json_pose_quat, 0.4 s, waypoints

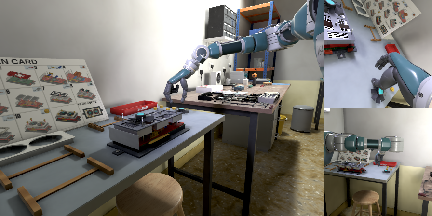R 515 -312 77, 0 1 -100, 87 49 0, 35, tips 15 22 124, 24 72 125, 6 71 125, -10 40 66, -21 39 59. Base. Camera 202 399 213, 47 -86 -22, -88 -47 -3
{"arm": {"position": [0.515, -0.312, 0.077], "rotation": [0.003, -0.504, -0.863, -0.005], "gripper": 0.035, "thumb": [0.015, 0.022, 0.124], "index": [0.024, 0.072, 0.125], "middle": [0.006, 0.071, 0.125], "ring": [-0.010, 0.040, 0.066], "little": [-0.021, 0.039, 0.059]}, "base": [0.000, 0.000, 0.000]}

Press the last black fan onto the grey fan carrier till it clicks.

{"arm": {"position": [0.521, -0.389, 0.046], "rotation": [0.002, -0.504, -0.864, -0.004], "gripper": 0.034, "ring": [-0.010, 0.040, 0.065]}}
